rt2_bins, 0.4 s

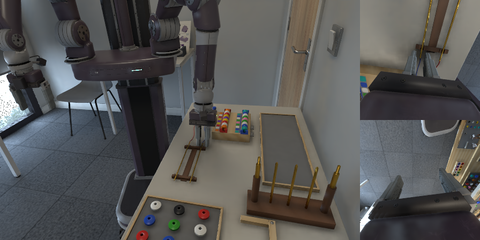R 316 -266 203, 0 0 -100, 0 100 0, 94. L 324 317 16, 20 -5 -98, -24 -97 0, 22. Base. Camera 1039 290 519, -87 -6 -49, -3 100 -8

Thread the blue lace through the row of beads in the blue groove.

0 128 128 128 128 128 128 0 129 128 127 127 127 128 255 128 128 128
